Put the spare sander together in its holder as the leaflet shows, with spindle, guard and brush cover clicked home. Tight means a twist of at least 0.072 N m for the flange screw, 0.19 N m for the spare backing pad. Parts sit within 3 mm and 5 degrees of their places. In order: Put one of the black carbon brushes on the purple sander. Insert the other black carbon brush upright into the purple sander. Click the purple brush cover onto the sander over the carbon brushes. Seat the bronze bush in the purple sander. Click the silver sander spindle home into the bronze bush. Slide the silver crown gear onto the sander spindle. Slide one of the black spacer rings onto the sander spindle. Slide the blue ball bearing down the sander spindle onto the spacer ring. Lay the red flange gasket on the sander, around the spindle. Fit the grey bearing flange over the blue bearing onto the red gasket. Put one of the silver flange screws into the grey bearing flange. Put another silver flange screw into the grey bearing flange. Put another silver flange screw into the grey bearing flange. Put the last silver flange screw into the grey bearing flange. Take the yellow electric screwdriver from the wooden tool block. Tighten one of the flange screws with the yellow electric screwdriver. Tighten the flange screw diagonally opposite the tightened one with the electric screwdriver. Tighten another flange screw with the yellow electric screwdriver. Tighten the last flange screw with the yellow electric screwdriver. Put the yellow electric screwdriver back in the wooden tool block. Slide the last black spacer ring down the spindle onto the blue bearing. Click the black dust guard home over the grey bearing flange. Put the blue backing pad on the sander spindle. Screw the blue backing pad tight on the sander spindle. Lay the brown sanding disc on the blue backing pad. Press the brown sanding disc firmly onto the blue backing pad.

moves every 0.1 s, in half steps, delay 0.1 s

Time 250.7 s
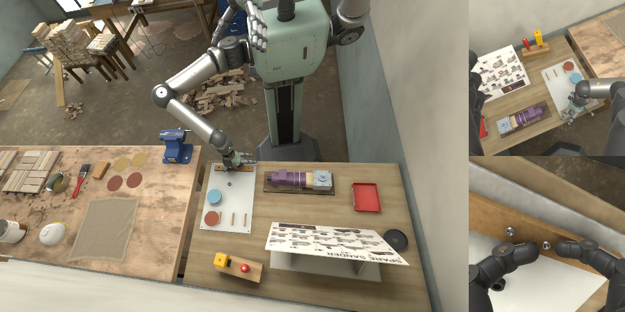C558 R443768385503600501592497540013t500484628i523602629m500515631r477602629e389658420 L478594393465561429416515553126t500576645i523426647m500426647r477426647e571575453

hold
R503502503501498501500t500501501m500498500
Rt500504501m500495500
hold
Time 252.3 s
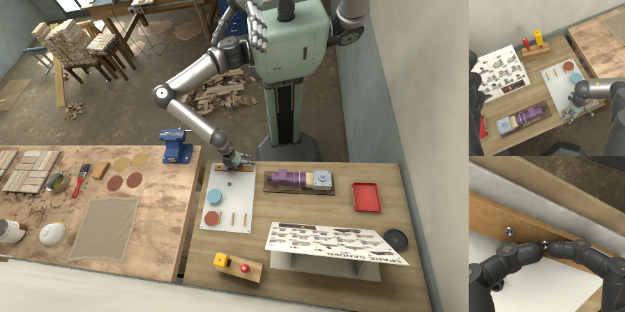C558 R443767385503600502591497540003t500487628i523593637m500508630r477592637e389658420 L478594393465561429416515553126t500576645i523426647m500426647r477426647e571575453

R526430481t500504498i500496502m500495497r500497502
R549424465i500494503m500494497r500495503
R575428449t500505497i500493504m500493496r500495503e552460438
R593440441i500494503m500492495r500494504e568460426
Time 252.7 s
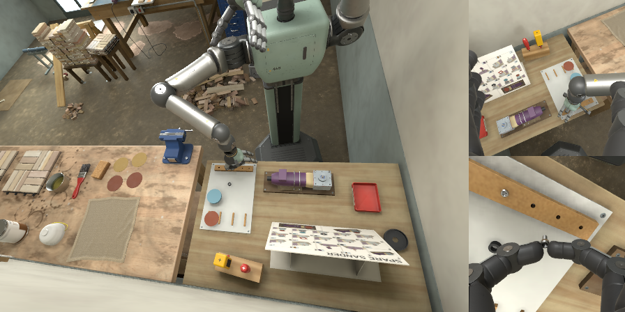C558 R448755381503600501591497540003t500488629i523589639m500508630r477588639e391653417 L478593393465561429416515553126t500576645i523426647m500426647r477426647e571575453

R600452443i500495503r500494503e581468425
R603460446500502500500i500495503r500494503e586476431
R608464449e596466436
R611468452i500496502m500492496r500497502e604464442
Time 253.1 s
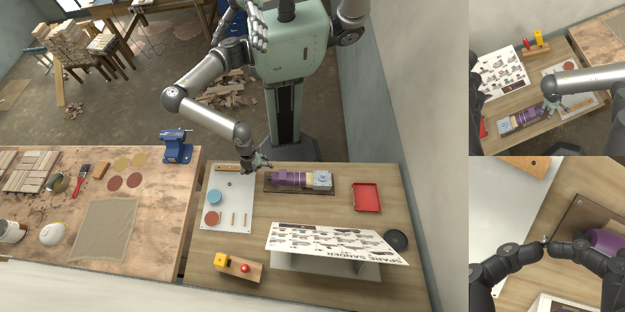C558 R472743367503600502592497540003t500488629i523582643m500508630r477581644e408646402 L479594392465561429416515553126t500576645i523426647m500426647r477426647e571575453

R612474456e604478450
R615478459e605490457
R617480462e608496463
R619484466499500499500e611500470
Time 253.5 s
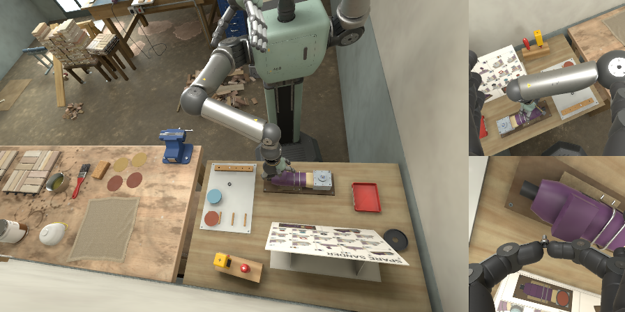C558 R497738357503600502592497540003t500488629i523579644m500508631r477579645e432640390 L479594393465561429416515553126t500576645i523426647m500426647r477426647e570575453

R623490471e618504478
R620494476
R622500479
R621506483
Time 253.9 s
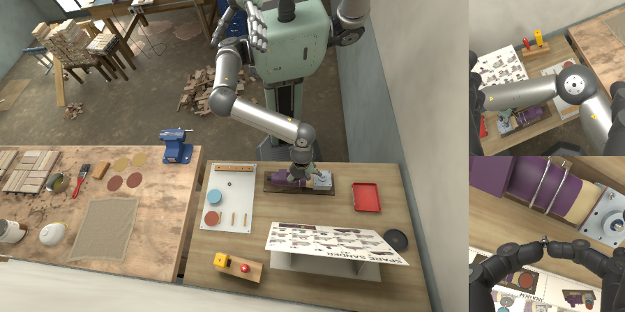C558 R523736350503600502592496540003t500488629i523579644m500508631r477578645e457641385 L479594393466561429416515553126t500576645i523426647m500426647r477426647e570575453

R616520490
R605532495
R578542499
R548544502
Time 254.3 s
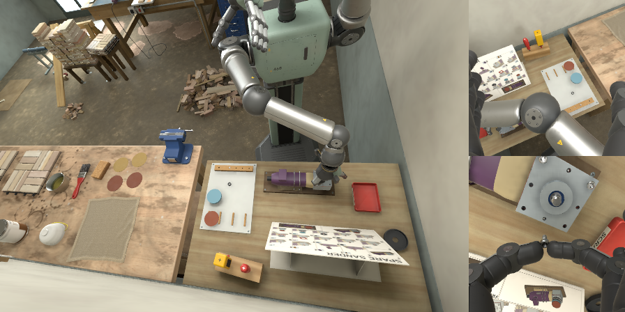C558 R547742348503600503592496540003t500488629i523579644m500508631r477578645e484647387 L479594393465561429416515553126t500576645i523426647m500426647r477426647e570575453

R521538502
R506524503
R499512501
hold
